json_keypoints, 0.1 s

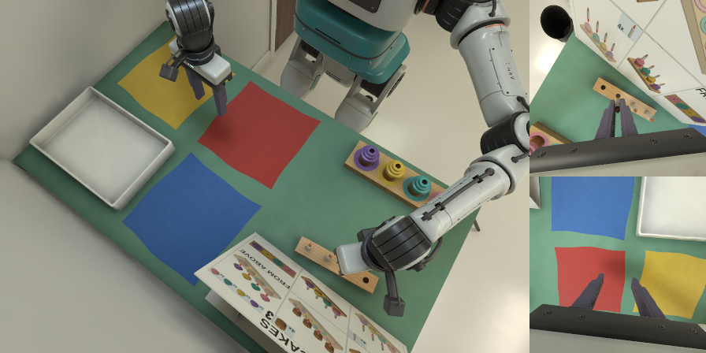R 477 -105 915, 0 0 -100, 0 -100 0, 64. L 562 388 868, 1 1 -100, 76 -65 0, 11. Base. Camera 749 289 1590, -28 -23 -93, -64 77 0
{"right": {"points": [476.4, -104.3, 1035.1, 476.5, -62.9, 914.9, 476.5, -146.7, 915.3]}, "left": {"points": [561.8, 387.3, 987.7, 574.2, 378.1, 867.7, 550.7, 398.0, 867.7]}, "base": [0.0, 0.0, 0.000]}

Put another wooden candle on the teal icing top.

{"right": {"points": [476.2, -104.2, 1035.2, 476.3, -62.8, 915.0, 476.4, -146.6, 915.4]}, "left": {"points": [536.0, 390.0, 1012.7, 547.0, 381.6, 892.7, 525.7, 399.7, 892.7]}, "base": [-0.1, 0.0, 0.000]}
